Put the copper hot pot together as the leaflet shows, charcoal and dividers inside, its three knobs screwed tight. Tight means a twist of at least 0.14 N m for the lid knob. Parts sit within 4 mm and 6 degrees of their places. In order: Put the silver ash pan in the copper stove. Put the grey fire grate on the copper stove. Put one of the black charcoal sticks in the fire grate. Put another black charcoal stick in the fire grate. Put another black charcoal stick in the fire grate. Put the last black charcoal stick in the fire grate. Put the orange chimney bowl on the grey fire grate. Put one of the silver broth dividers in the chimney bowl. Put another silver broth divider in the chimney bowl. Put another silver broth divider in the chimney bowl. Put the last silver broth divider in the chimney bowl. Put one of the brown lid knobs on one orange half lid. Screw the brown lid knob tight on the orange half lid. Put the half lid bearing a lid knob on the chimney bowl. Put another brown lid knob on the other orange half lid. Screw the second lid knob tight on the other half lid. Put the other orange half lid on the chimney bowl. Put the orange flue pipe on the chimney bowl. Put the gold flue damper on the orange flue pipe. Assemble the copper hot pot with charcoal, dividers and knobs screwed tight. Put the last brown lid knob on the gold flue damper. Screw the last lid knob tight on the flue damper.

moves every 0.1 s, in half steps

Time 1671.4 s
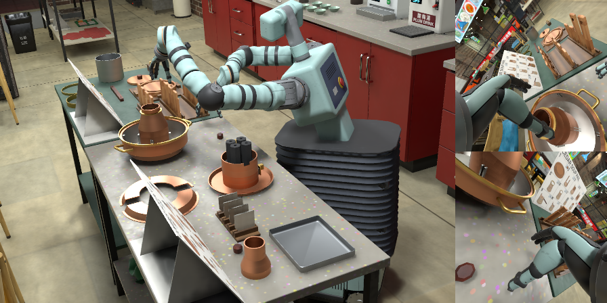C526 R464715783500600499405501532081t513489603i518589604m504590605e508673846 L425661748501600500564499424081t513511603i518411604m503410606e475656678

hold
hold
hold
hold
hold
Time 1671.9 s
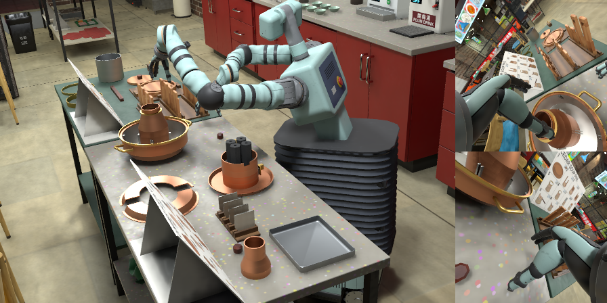C526 R465714782500600500405500532081t513489603i518589604m504590605e507672848 L425660747500600501565500424081t513511603i518411604m503410606e475656679

hold
hold
hold
hold
hold
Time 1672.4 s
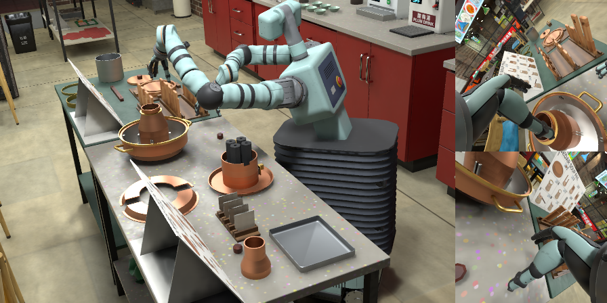C526 R464714783500600500405500532081t513489603i518589604m504590605e507672848 L425660748500600501564500424081t513511603i518411604m503410606e475656679

hold
hold
hold
hold
hold
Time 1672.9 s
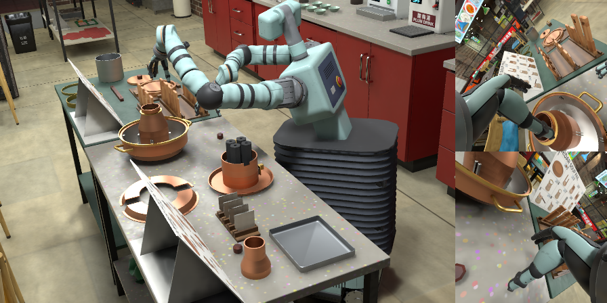C526 R464714783500600500405500532081t513489603i518589604m504590605e507672848 L425660748501600501564500424081t513511603i518411604m503410606e474656679

hold
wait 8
B498502500
B490509500
B481519499
B476524499
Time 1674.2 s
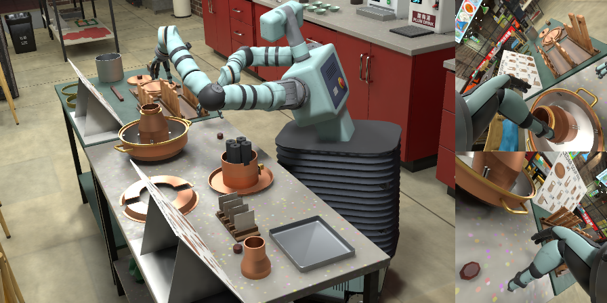C526 R467714777500600499405500532081t513489603i518589604m504590605e509672842 L428660742501600500564500423081t513511603i518411604m503410606e477656674

B478521499
B487512500
hold
hold
hold
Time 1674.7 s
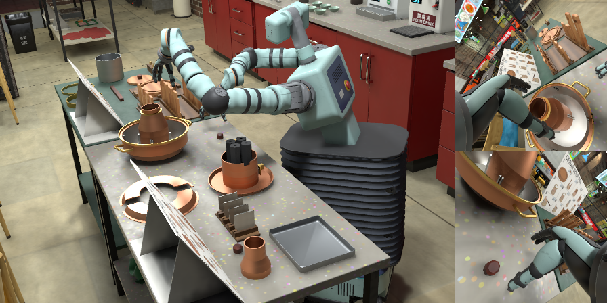C526 R469715771500600499405501533081t513489603i518589604m504590605e513673835 L430661737501600500564499423081t513511603i518411604m503410606e479656667

hold
hold
hold
hold
hold
